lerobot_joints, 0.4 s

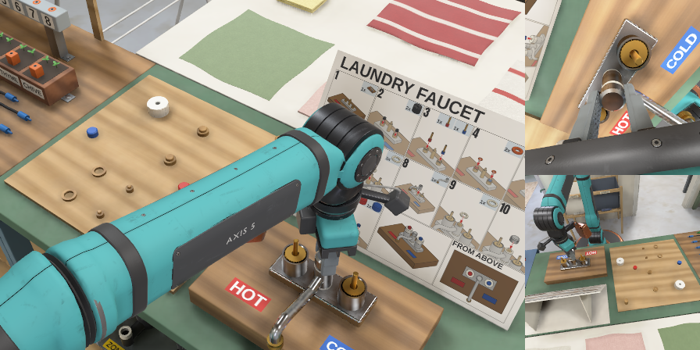R joints 18 -9 109 0 81 -143, 534 -152 124, 0 0 -100, -81 -58 0, 29. Camera 4 -327 873, 61 32 -72, 47 -88 0
{"j1.pos": 17.9, "j2.pos": -9.4, "j3.pos": 108.8, "j4.pos": 0.1, "j5.pos": 80.6, "j6.pos": -143.4, "grip.pos": 27}

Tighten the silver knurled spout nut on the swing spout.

{"j1.pos": 17.9, "j2.pos": -9.4, "j3.pos": 108.8, "j4.pos": 0.1, "j5.pos": 80.6, "j6.pos": -126.5, "grip.pos": 17}
